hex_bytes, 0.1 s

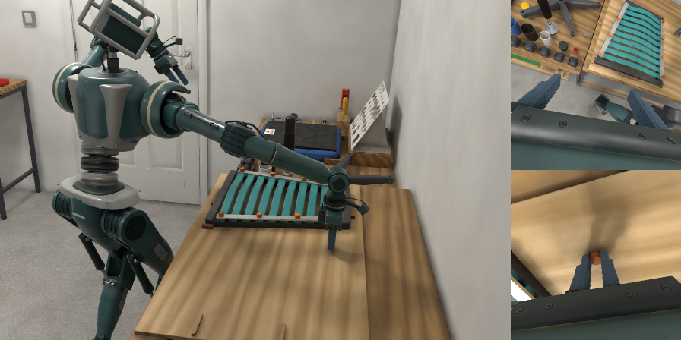R 248 809 1393, 0 100 0, -15 0 -99, 17. L -257 481 1968, 60 80 -9, -6 -7 -100, 110. Base. Camera 1641, 1 38 92, 100 -3 0

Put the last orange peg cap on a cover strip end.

8047D574A800800800FFF800800800800800800000800800800
